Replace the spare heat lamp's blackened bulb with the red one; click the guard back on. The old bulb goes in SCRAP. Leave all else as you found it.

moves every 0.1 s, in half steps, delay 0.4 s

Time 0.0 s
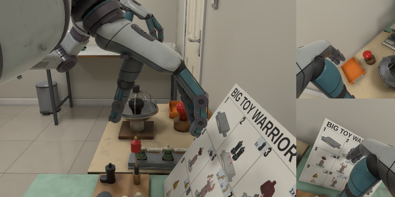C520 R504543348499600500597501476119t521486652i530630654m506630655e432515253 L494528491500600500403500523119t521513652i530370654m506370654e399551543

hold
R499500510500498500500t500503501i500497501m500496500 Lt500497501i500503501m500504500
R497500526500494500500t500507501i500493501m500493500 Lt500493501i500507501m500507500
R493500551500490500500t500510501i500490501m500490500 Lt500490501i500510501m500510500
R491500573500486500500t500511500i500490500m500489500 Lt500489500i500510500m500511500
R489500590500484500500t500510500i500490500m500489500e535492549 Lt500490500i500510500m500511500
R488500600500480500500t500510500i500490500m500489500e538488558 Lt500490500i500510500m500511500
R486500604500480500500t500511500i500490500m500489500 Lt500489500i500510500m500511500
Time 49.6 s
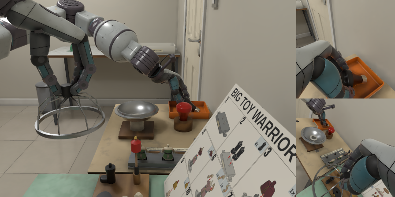C520 R459535373500600500590500544014t521539653i530574655m506573655e420491247 L538588492548586485470500405048t522478654i529410655m506409655e416505537

hold
Lt499495499i500504499m500501500
Lt499500500i500501500m500499500
Lt500501500i500499500
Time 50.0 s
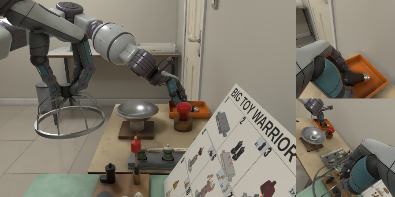C520 R459535373500600500590500544014t521539653i530574655m506573655e420491247 L536590492548586485469500405047t523477654i529409655m506411654e415507538

Lm500499500
Lt500501500i500499500m500499500
Li500499500m500498500
Lt500504500i500495500m500494500
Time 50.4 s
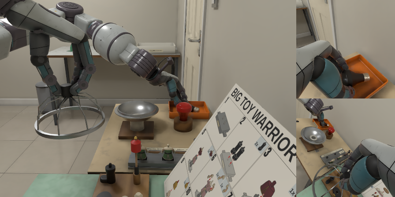C520 R459535373500600500590500544014t521539653i530574655m506573655e420491247 L536590492548586485469500405048t523478654i530409655m506411654e415507538

Lt499505500i500493500m500493500
Lt499503499i500496500m500494500
Lt499500499
L500490500
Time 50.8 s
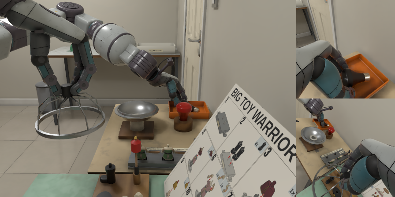C520 R459535373500600500590500544014t521539653i530574655m506573655e420491247 L536591492548587485470500405052t523480654i530407655m506409654e415507538

L500476500m499498500
L500460500t500499500m499499500
L500448500500500502500
L502436500503498506500
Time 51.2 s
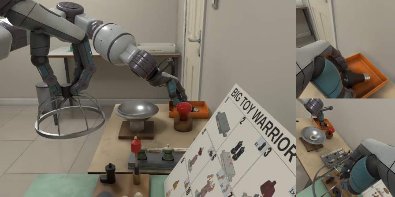C520 R459535373500600500590500544014t521539653i530574655m506573655e420491247 L536591492548587485470500405061t522484653i530401655m506403654e415507538

L504420500503496510500
L505410489503494514500
L504410476504494518500
L502426456506494523500
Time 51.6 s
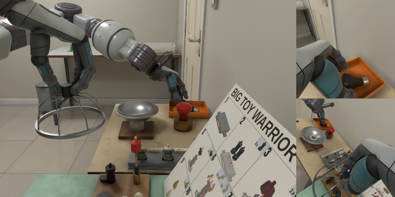C520 R459535373500600500590500544014t521539653i530574655m506573655e420491247 L536583492547587484470499405060t522482653i530402655m505401654e413507539

L504450435507490529500
L503474415507488533500
L502490397508488535500
L499502396507488533500
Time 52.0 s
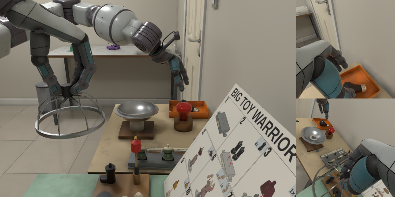C520 R459535373500600500590500544014t521539653i530574655m506573655e420491247 L536566490540591488473499404060t522482653i530402655m505401654e416496536

L500510403507490531500
L500518422505492528500
L500520442504494520500
L499518466503496512500
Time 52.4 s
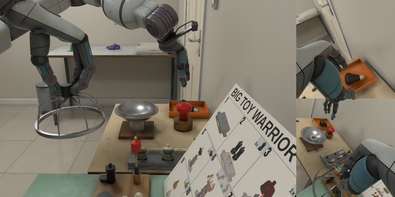C520 R459535373500600500590500544014t521539653i530574655m506573655e420491247 L536559475520598495482498402060t522482653i530402655m505401654e432475517

hold
hold
hold
hold
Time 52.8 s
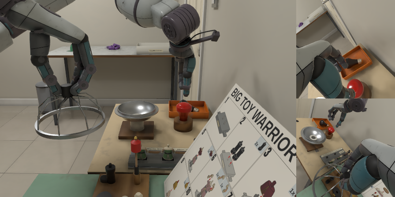C520 R459535372500600500590500544014t521539653i530574655m506573655e420491247 L535562459502600500488500401060t522482653i530402655m505401654e447469497

L500514502t500502500i500498500m500498500
L500528504
L498542504
L498546504
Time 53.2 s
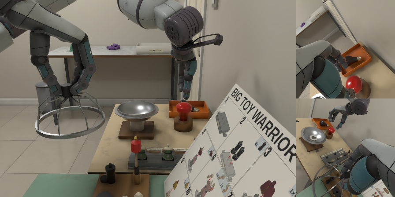C520 R459535373500600500590500544014t521539653i530574655m506573655e420491247 L535563457500600500489500401060t522482653i530402655m505401654e449469495

L498544502t500501500
L500536500
L500530500
L500526500
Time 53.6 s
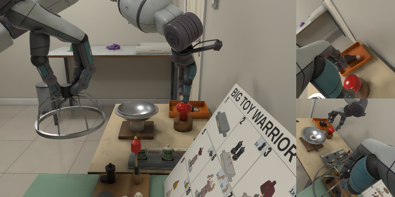C520 R459535373500600500590500544014t521539653i530574655m506573655e420491247 L535568457500600500489500401063t522483653i530400655m505400654e450470495

L498518500
L500506500
Rt502514496
hold
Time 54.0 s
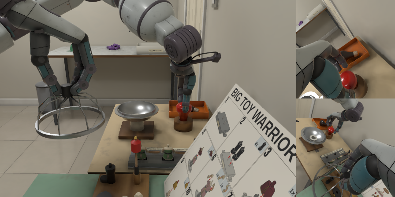C520 R459535373500600500590500544014t521539653i530574655m506573655e420491247 L535576458500600500489500401064t522484653i530400655m505400654e452473495

Lt500498500i500502500m500501500
Lt500495500i500505500m500505500
Li500505500
Lt500495500i500505500m500505500
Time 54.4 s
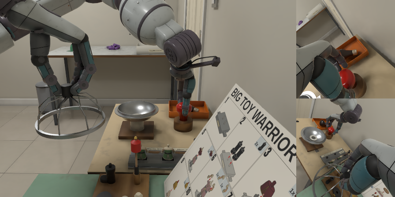C520 R459535373500600500590500544014t521539653i530574655m506573655e420491247 L535578458500600500489500401064t522484653i530400655m505400654e453474494

Lt500496500i500505500m500505500
Li500505500m500505500
Lt499497500i500506500m500505500
Lt499500500i500501500m501500500
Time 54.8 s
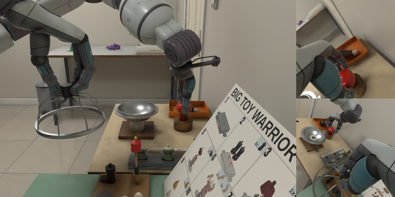C520 R459535373500600500590500544014t521539653i530574655m506573655e420491247 L535578458500600500489500401057t522481653i530404655m505403654e453474494

Lt500493499i500504499m501501500
Lt501486498i500508498m500502499
L500498500t502482497i500511498m500505499
L500486500
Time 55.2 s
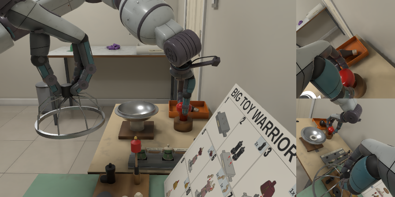C520 R459535373500600500590500544014t521539653i530574655m506573655e420491247 L535578458500600500489500401050t522479653i530409655m505408654e453474494

L500474500t502482497i499512498m500507499
L500466500
L500462500
L500454500500498500500
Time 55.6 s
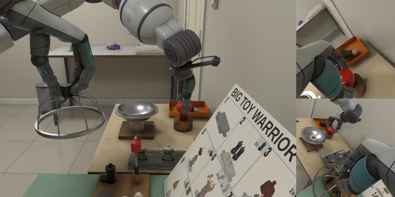C520 R459535373500600500590500544014t521539653i530574655m506573655e420491247 L535578458500600500489500401048t521477653i530409655m506408654e453474494

L500442500500496500500
L500424500500494500500
L496410498500494500500
L465420493500492502500
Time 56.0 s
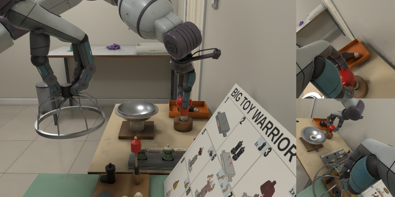C520 R459535373500600500590500544014t521539653i530574655m506573655e420491247 L535572458500600500489500401047t522477653i530410655m505409655e451472495

L433444489500490502500e464478524
L408472487500490502500
L398490486500492502500
L392500485500492502500
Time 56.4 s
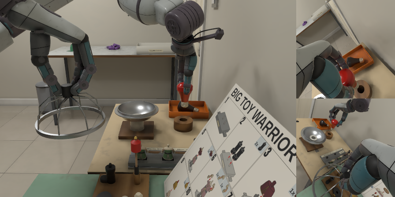C520 R459535373500600500590500544014t521539653i530574655m506573655e420491247 L534557458501600500493500400047t522477653i530410655m505409655e446466495

L394502485500492502500
L400508486500492502500
L412518487500492504500e474474503
L439540492500492504500e491478489
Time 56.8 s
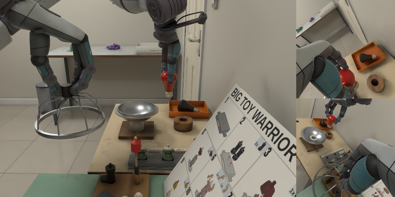C520 R459535373500600500590500544014t521539653i530574655m506573655e420491247 L517549455501600500499500400047t522477653i530410655m505409655e438462501

L465552493500492504500
L484556498
L496546500500496502500
L498526502
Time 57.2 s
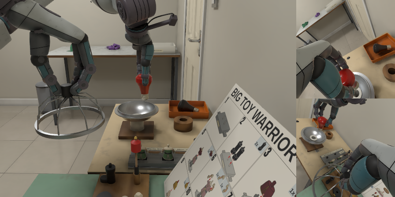C520 R459535373500600500590500544014t521539653i530574655m506573655e420491246 L497551452501600500505500400047t522477653i530410655m505409655e431459506

L498508500
hold
hold
L500508500
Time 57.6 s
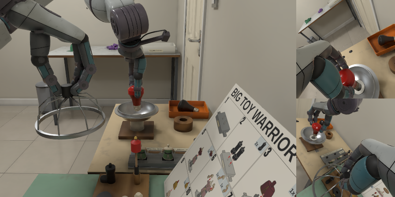C520 R459535373500600500590500544014t521539653i530574655m506573655e420491247 L493561451500600500509500400047t522477653i530410655m505409655e434460504

L500516500
L500518500
L500516500
L500512500
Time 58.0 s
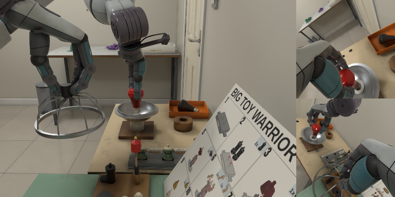C520 R459535373500600500590500544014t521539653i530574655m506573655e420491247 L492562451500600500509500400047t522477653i530410655m505409655e434460504

L500512500
L500512500
L500512500
L502510500
